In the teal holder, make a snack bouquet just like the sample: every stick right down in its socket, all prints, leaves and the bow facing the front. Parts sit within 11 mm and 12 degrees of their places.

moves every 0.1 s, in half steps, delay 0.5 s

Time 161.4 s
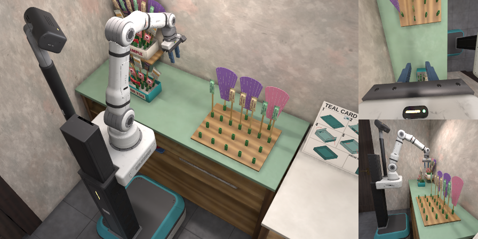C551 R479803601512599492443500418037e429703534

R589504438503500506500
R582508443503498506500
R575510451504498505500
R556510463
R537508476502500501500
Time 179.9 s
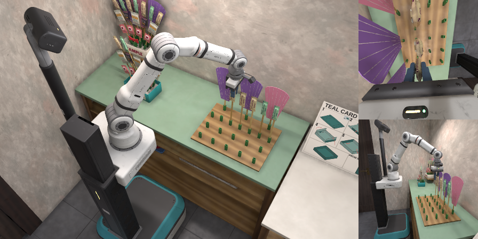C551 R549821554500600500444500417016e471719526

R443470538
R424476551499500497500
R412482560
R407486564498502499500
R407488564
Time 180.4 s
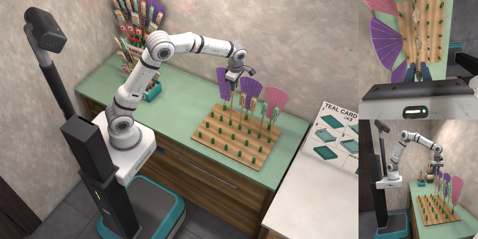C551 R548809555500600500444501417016e466715525

R407490564500502500500
R407490564
R407490564498500499500
R407492564498500499500
R407492564
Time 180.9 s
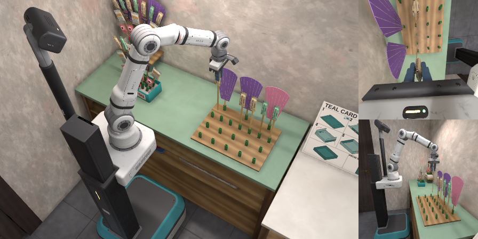C551 R528803568502600499444501417016e452708527

R406492561500502500500
R408490562
R407492564501502498500
R406492566
R407490564500500500500
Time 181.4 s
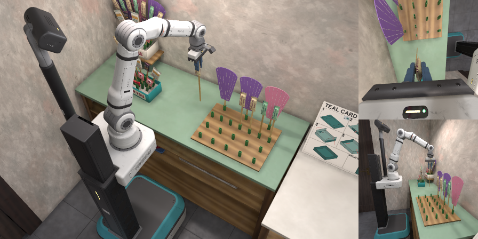C551 R504801585504600498443501418016e438704529

R407490564498500499500
R409492565498502499500
R407492564
R409492565
R409492565500500500500
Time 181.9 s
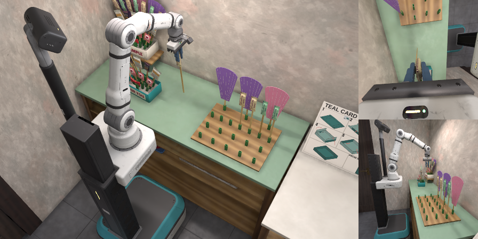C551 R479799601505600498442501419016e429702531

R406492566
R406492566500502500500
R407494564500502500500
R407496564498502499500
R410498563
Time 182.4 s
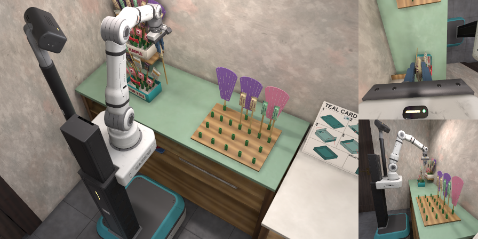C551 R455797618506600497441501419016e423704538

R415506559498502496500
R425514549498502496500
R447520536496502495500
R469520521
R486512508499500497500
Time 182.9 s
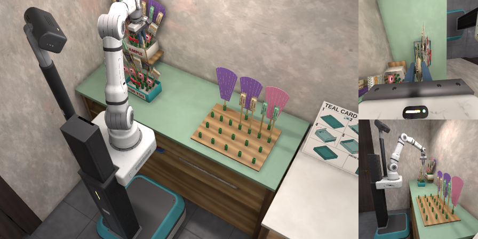C551 R430795635508600495440501420016e417708549

hold
R498500499
hold
hold
R502502501
